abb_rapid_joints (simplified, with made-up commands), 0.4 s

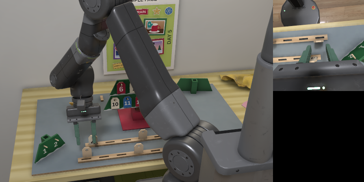R joints -40 47 91 15 59 -150, 384 252 68, -36 0 -93, 0 100 0, 42. Torso joints 504. Base. Camera -545 274 838, 83 -17 -53, -19 -98 1
MoveAbsJ [-39.6,47.4,91.2,15.2,58.7,-150.5], v10, fine, tool0;
g_MoveTo 41.6;
Set_torso [504.2];
Set_base [0.0,0.0,0.0];

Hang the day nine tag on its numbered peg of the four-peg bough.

MoveAbsJ [-39.8,48.1,91.5,15.5,57.8,-150.6], v20, fine, tool0;
